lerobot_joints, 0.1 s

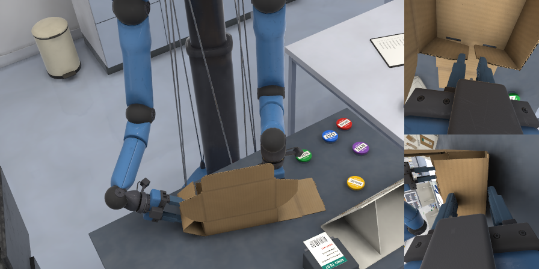R joints 11 14 70 59 -100 -24, 491 -105 67, -7 87 -49, 23 -46 -86, 55. L joints -3 0 110 1 -111 -75, 424 192 81, -1 -1 -100, -98 -19 1, 23. Torso joints 704. Base. Camera 1525 112 1412, -72 -8 -69, -1 99 -11
{"right_j1.pos": 10.9, "right_j2.pos": 14.2, "right_j3.pos": 69.7, "right_j4.pos": 58.7, "right_j5.pos": -100.4, "right_j6.pos": -24.2, "right_grip.pos": 58, "left_j1.pos": -3.3, "left_j2.pos": 0.3, "left_j3.pos": 110.2, "left_j4.pos": 0.8, "left_j5.pos": -111.2, "left_j6.pos": -75.4, "left_grip.pos": 25, "t1.pos": 704.2, "forward.pos": 0.0, "left.pos": 0.0, "turn_left.pos": 0.0}

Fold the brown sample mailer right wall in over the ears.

{"right_j1.pos": 9.7, "right_j2.pos": 12.4, "right_j3.pos": 74.5, "right_j4.pos": 57.6, "right_j5.pos": -99.4, "right_j6.pos": -21.9, "right_grip.pos": 54, "left_j1.pos": -3.3, "left_j2.pos": 0.0, "left_j3.pos": 108.2, "left_j4.pos": 0.7, "left_j5.pos": -109.7, "left_j6.pos": -75.5, "left_grip.pos": 28, "t1.pos": 702.5, "forward.pos": 0.0, "left.pos": -0.1, "turn_left.pos": 0.0}
